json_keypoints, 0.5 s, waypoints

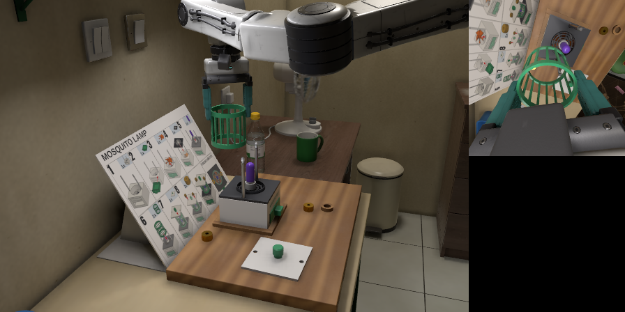R 816 -220 1074, 0 0 -100, -100 -10 0, 81. Base. Camera 857 764 1359, -5 -93 -37, -100 6 -3
{"arm": {"points": [815.6, -220.5, 1193.5, 866.2, -215.6, 1073.6, 765.5, -225.3, 1073.4]}, "base": [0.0, 0.0, 0.000]}

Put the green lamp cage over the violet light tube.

{"arm": {"points": [766.7, -232.8, 1183.9, 814.4, -225.5, 1063.7, 718.4, -240.9, 1064.0]}, "base": [0.0, -0.1, 0.000]}
